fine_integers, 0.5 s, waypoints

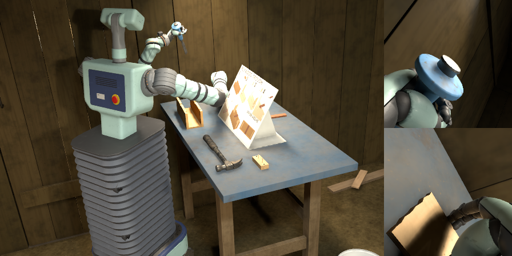R 660 -143 13, 20 -17 -97, 66 75 1, 70, tips 13 -2 104, 18 80 105, 4 81 105. L 542 -31 442, 48 -88 1, -80 -44 -41, 0, tips 9 -49 91, 16 -27 76, 5 -32 57. Base. Camera -1337 -1456 973, 72 55 -42, 58 -81 -8
66030,-14325,1264,10172,27052,-1272,7036,1293,-246,10443,1768,8042,10536,351,8059,10522,54218,-3117,44248,14240,-13136,18594,0,946,-4925,9095,1647,-2690,7554,509,-3151,5708,0,0,0

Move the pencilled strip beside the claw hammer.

66020,-14330,1276,10173,27050,-1271,5175,1396,3345,10112,1748,5635,10495,335,6881,10451,54198,-3128,44276,14264,-13167,18572,0,1854,-6910,7529,1578,-2495,7394,581,-3267,4839,-1,1,3
